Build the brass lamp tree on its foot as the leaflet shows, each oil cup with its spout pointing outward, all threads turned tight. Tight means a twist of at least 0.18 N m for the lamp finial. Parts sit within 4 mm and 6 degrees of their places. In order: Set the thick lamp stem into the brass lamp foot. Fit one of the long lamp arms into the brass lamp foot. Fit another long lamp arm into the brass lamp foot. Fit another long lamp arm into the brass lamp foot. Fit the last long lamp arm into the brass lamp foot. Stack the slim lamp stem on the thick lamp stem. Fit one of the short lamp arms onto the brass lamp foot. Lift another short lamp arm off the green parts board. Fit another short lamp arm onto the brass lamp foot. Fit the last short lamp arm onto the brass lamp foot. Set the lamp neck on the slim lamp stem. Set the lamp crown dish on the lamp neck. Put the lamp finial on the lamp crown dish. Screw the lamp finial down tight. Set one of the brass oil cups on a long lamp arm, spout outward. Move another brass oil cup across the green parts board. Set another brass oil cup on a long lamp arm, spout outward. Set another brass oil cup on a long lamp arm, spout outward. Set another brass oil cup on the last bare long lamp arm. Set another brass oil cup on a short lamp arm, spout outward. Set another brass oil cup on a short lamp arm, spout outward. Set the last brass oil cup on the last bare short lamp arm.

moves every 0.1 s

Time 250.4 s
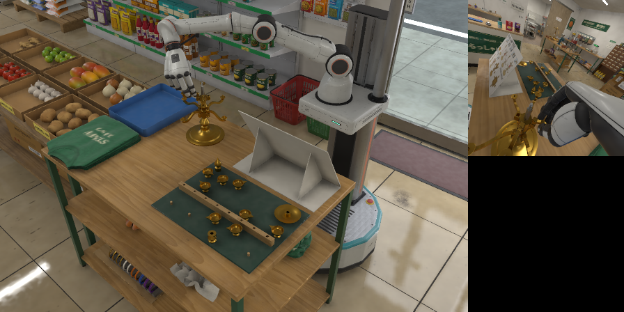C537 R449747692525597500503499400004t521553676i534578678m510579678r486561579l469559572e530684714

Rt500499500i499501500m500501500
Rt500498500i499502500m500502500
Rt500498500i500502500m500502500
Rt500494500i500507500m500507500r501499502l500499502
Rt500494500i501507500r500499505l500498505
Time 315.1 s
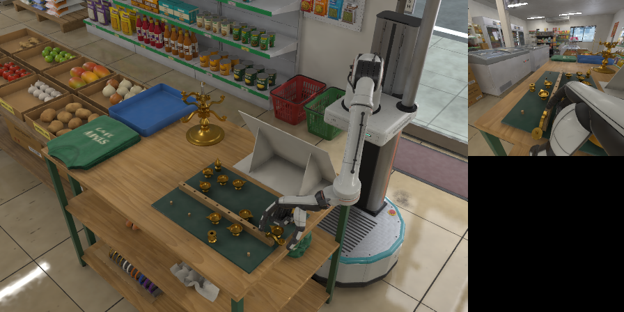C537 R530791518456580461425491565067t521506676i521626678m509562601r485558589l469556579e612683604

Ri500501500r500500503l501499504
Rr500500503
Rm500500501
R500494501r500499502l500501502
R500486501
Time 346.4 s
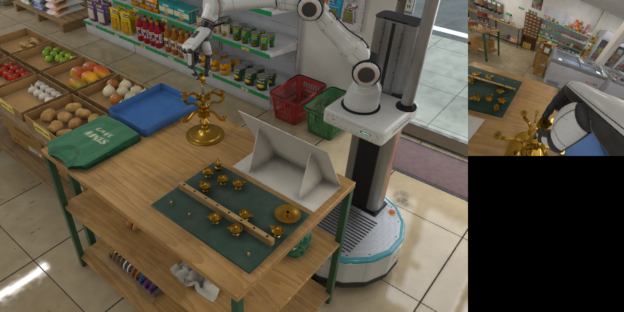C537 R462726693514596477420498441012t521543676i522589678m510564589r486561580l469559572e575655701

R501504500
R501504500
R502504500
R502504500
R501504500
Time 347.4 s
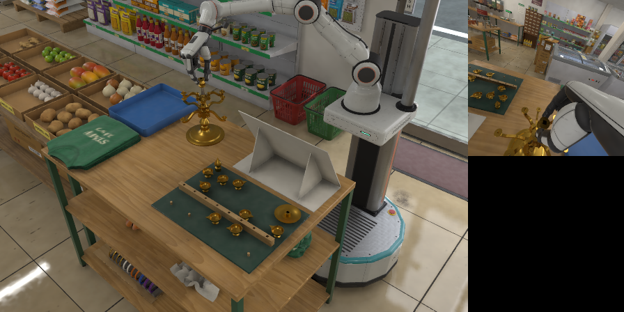C537 R461731693519596478420502441012t522543676i522589678m510564589r486561580l469559572e572658702

R500500500500500496500
R500500500500500496500
R501500500500500497500
R502499500
R504498500500499501500
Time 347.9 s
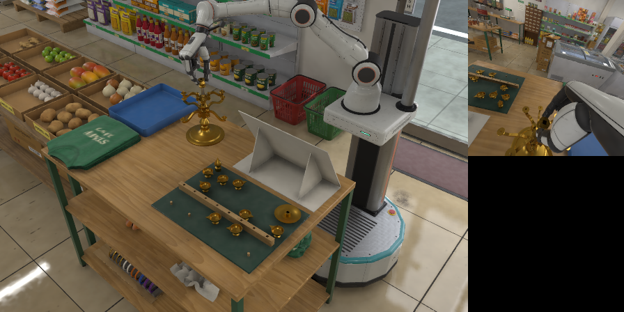C537 R461732693524595478420506440012t522543676i522589678m510564589r486561580l469559572e569662702

R505498500500499504500
R506498500500500506500
R507498501500501507500
R505499501499501506500
R502499501
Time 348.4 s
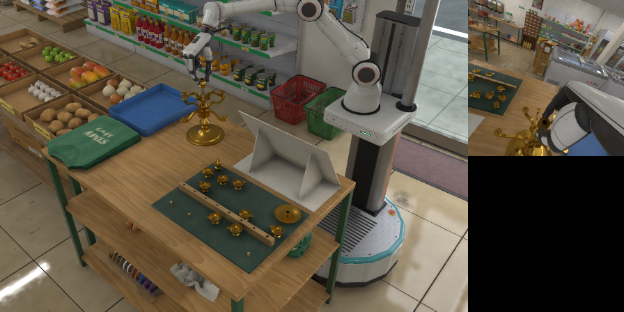C537 R462732693514596477420497440012t521543676i522589678m510564589r486561580l469559572e575656701

R501500500500500501500
R501500500
hold
hold
R501506500
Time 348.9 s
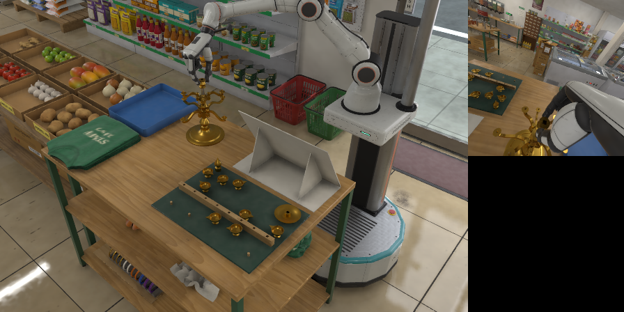C537 R462732693513596477420497440012t522543676i522589678m510564589r486561580l469559572e575655701

R501514500500501500500
R501522499500502499500
R502523499501502499500
R502517500501502500500
R502508500
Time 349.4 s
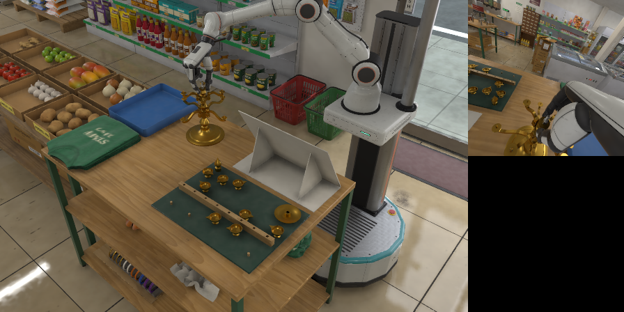C537 R462743693514596477418499443012t521543676i522589678m510564589r486561580l469559572e574657702

R501502500
R501500500500500500500
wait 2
Rt501506499i501494499
Rt499500500i500499500
Rt500499500i500501500
Rt500498500i500502500
Rt500498500i500502500
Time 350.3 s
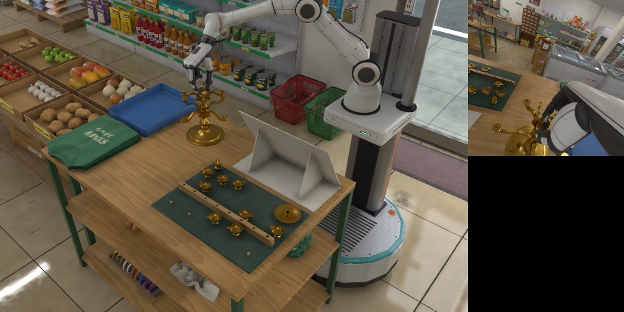C537 R462744693514596477418498443016t522540677i522591678m510564589r486561580l469559572e574657702

Rt500497500i500503500
Rt500494500i499506500m500499506r500497504l501498504
Rt500495500i499506500m500499508r500495505l500498504
Rt500497500m499501510r500498508l501498508
Rm499500504r500499505l501498506
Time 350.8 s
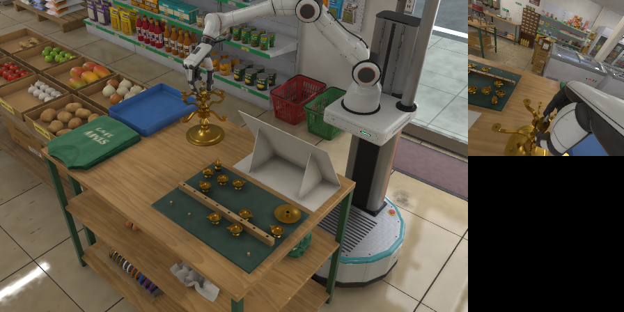C537 R462744693514596477418498443025t521535677i521598678m509563598r486557587l469557579e574657702

Rm500500503r500500504l500500505
Rm500500503r500500503l500500502
R502492500m500500503r500500503l500500503
R502481500m500500503r500500503
R502470497m500500503r500500503
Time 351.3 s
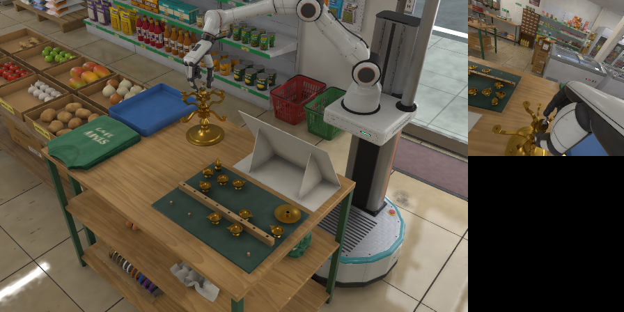C537 R462739693514596477418498443025t521535677i521599678m509563601r486557592l469556584e574656701

R502465492m500500503l501500501
R503470483500501500500r500500502
R503481473500502500500m500499502
R504492461500504500500
R505499451500506500500
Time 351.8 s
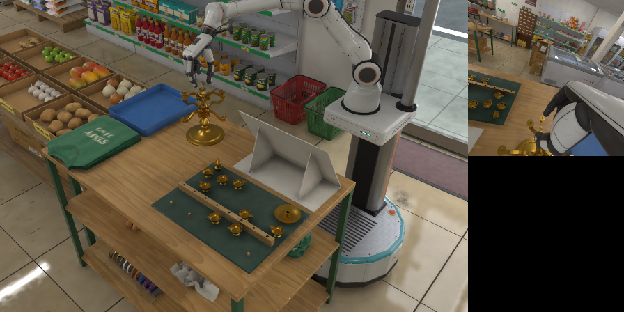C537 R463728678513596477415498447024t521535677i521599678m509562605r486557594l470556584e580650696

R506502444501508500500
R506503440501511501500
R507502439501513502500
R507502440501515501500
R507502440501515501500
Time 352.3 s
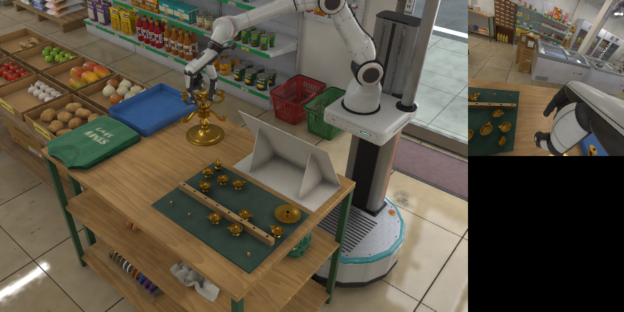C537 R465730646507597476405499468024t521535677i521599678m509562605r486557594l470556584e589642682

R507502444501514502500
R507502447501514502500
R508503450501513501500
R508504453501511501500
R509504455501511501500
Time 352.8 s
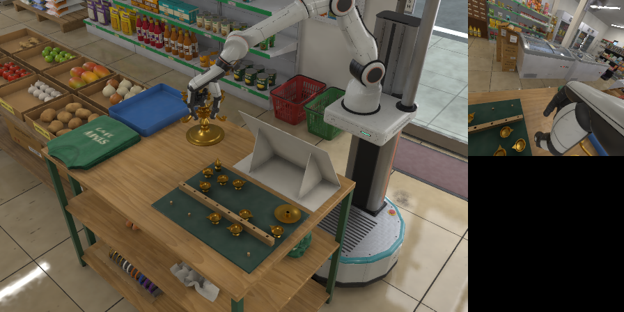C537 R467732618500597477400498491024t521535677i521599678m509562605r486557594l470556584e594639671

R511504458501511501500
R514505457501511501500
R517507456502512500500
R519509456502512500500
R522510457501512500500
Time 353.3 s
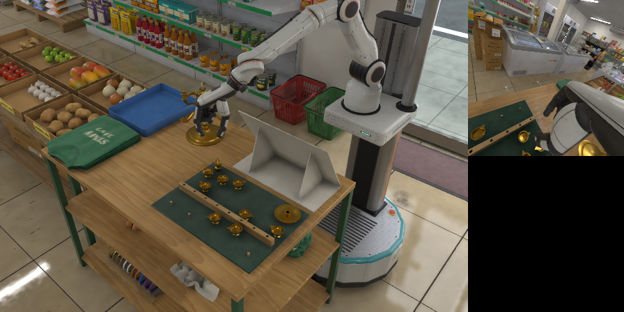C537 R475737594495598480401497513024t521535677i521599678m509562605r486557594l470556584e596641660

R525511460501512500500
R526512464501512500500
R528513468501511500500
R532514471501511499500
R534515474501511499500
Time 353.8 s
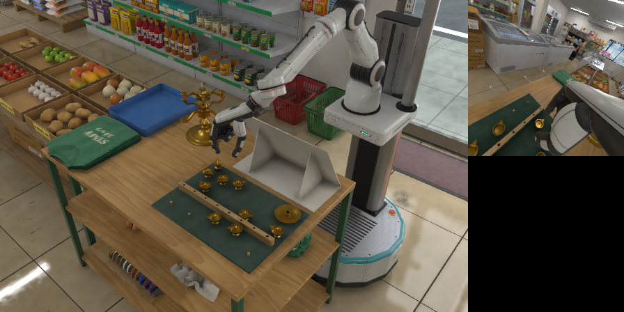C537 R490743576490598483406497535024t521535677i521599678m509562605r486557594l470556584e599644648

R535516477501511499500
R536518481501511499500
R542520483502512499500
R547522485502513498500
R552524486501514498500
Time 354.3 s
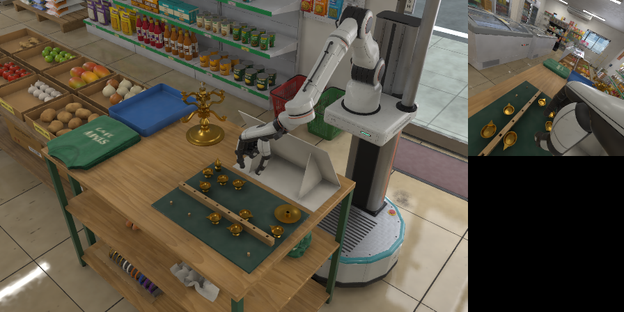C537 R512754565487598488417496556024t521535677i521599678m509562605r486557594l470556584e604648637

R554525487501514498500
R555526487502513498500
R554527487502511497500
R551528488501508497500
R542529490501505498500
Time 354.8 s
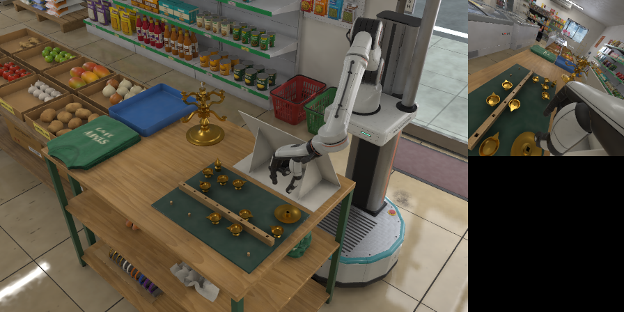C537 R540768557485599492430495571024t521535677i521599678m509562605r486557594l470556584e611654626

R530531493501503498500
R518531495500502498500
R508528498
R501518500
R500509501
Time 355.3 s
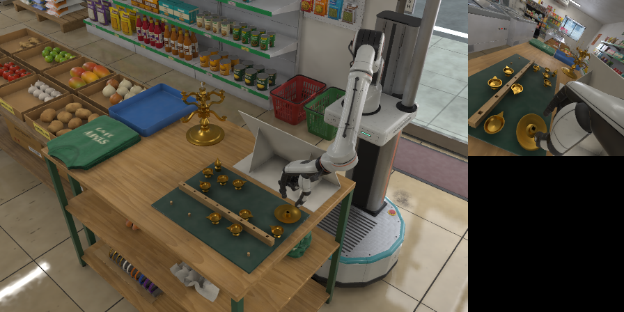C537 R547782555486599493432495573024t521535677i521599678m509562605r486557594l470556584e613661618

R500501501
hold
hold
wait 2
R499499502
R499499503
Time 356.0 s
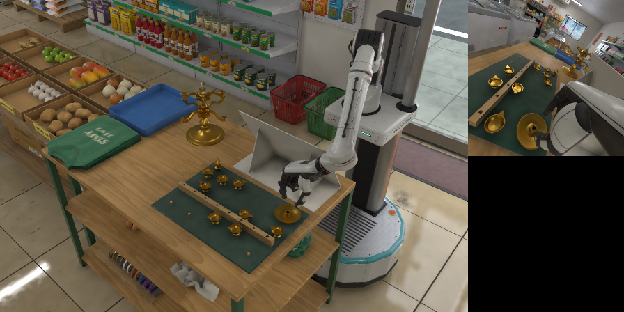C537 R547782555486599493432496573024t521535677i521599678m509562605r486557594l470556584e612661618

hold
hold
R498508500500504500500t500501500i500498500
R496518498500507500500i500497500
R495526498500506500500t501506499i501493498m500500499r500500498l500500499
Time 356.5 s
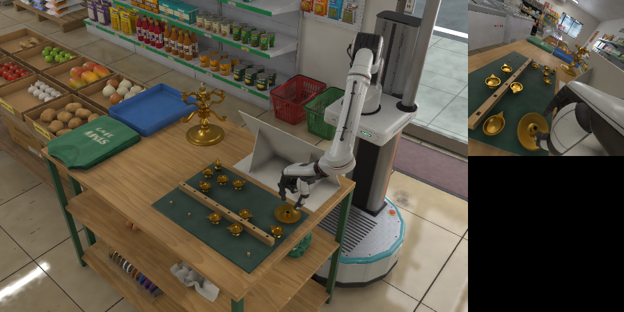C537 R546786555486599494436496577023t521535677i521597678m509562605r486557594l470556584e611665616

R496524499500503500500t500501500i500498499m499500501r499500500l500499500
R497519500t500505499i500494499m500500499r500500499l500500499
R498512500t499500501i499501501m500500501r500500501l500500501
R499506501t499503501i499498501
Rt500502501i500497501
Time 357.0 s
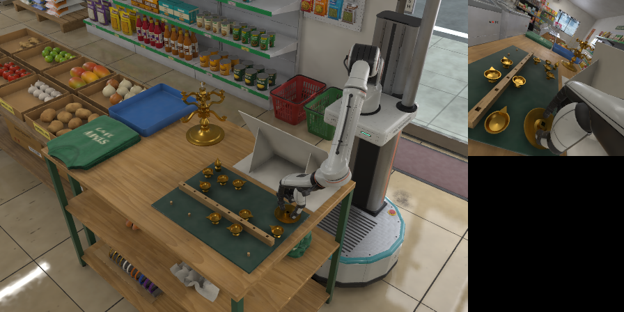C537 R544796554486599495438496578017t521539677i521594678m509561605r486557594l469556585e609672612

Rt500505500i500495500
R500499502t500506500i500493500
Rt500506500i501494500
Rt500505500i501494500
R500500501500501500500t500502499i500497499
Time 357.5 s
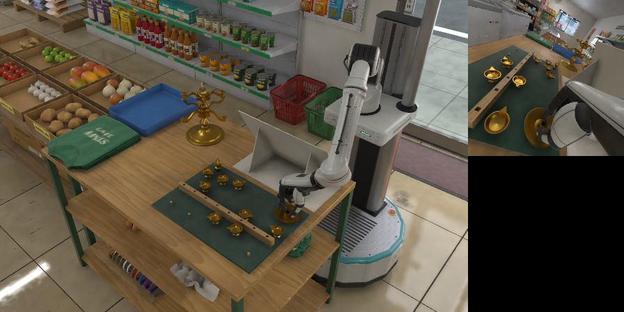C537 R544796554486599494438496578007t521545677i522587679m509561605r486557594l469556585e609671612

Rt501507498i501492498m500500499r500501498l501500498
Rt501513496i502487496m500500495r500500496l501501496
R500499501t502516495i503484495r500500496
Rm500500495r500500496l501501496
Rt501516496i502484495m500500495r500500496l501501497
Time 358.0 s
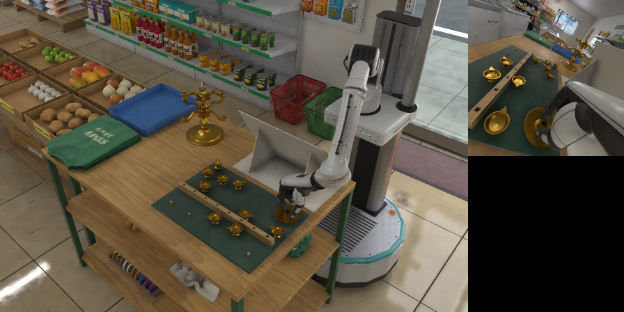C537 R544796554486599495438496579006t522546676i523585678m509562600r486557589l470557581e609672612

R500498501r500500496l501501497
R500493501m500500496r500501496l500501497
R500487502m500500496r500501496l500500497
R500483502t502516495m500500496r500501496l500501497
R499481502m500500496r499501496l500501497
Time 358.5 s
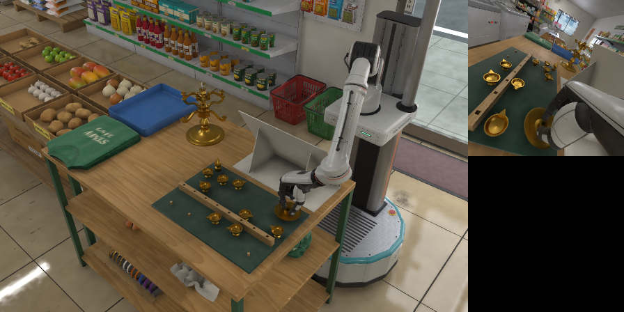C537 R544792554486599494438496579006t521546677i522585678m510562594r486558583l470558575e609669613

R496474505m500501496l500501497
R491469510r499502498l500501498
R483469516
R476472523500499500500
R467475531m500501499r500502499
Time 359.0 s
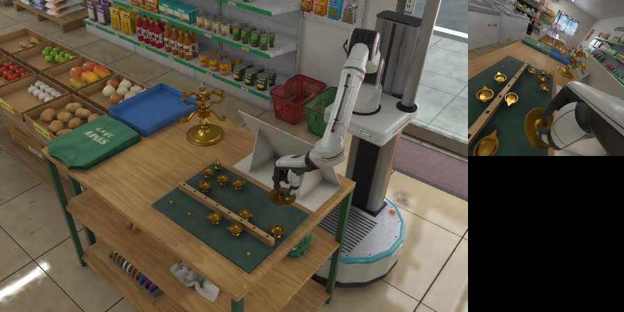C537 R537777560486599494438496578006t521546677i522585678m510563590r485560580l469560573e608660621

R462475536500499500500
R459474539500499500500
R457473540500499500500
R457473541500498500500
R457473541
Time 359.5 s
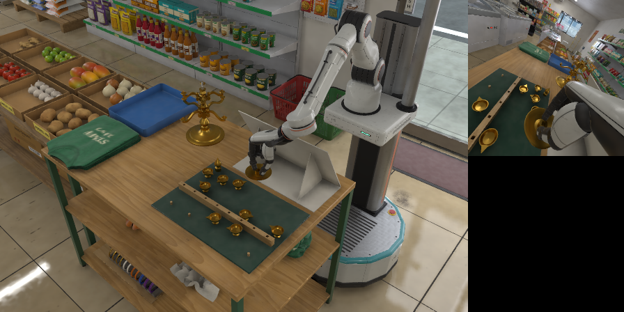C537 R515764581488599493435497576007t521546677i522585678m510564589r486561580l469560572e602650636

R458473542501499501500
R460474541501498501500
R462474542
R464474544500499502500
R465474547500499502500
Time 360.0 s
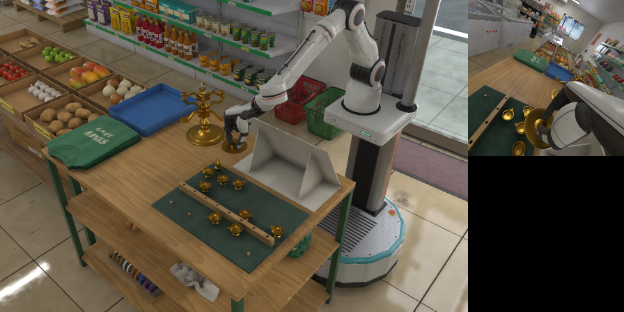C537 R493750604488599493433497574007t521547677i522585678m510564589r486561580l469560572e599644649

R467475548500498501500
R470475549
R472475551501499501500
R475476552501499501500
R477476554501498501500
